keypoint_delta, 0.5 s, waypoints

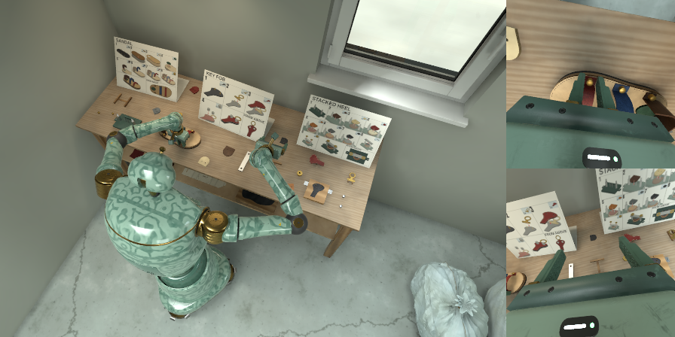R 87 1261 828, 31 58 75, 93 -1 -38, 99. L -413 1550 1012, -1 100 -1, -89 0 46, 22. Base. Camera 1589, -1 88 48, 100 1 0

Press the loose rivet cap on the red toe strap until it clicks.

R500500499 L499487499501501501501500502 B500500500
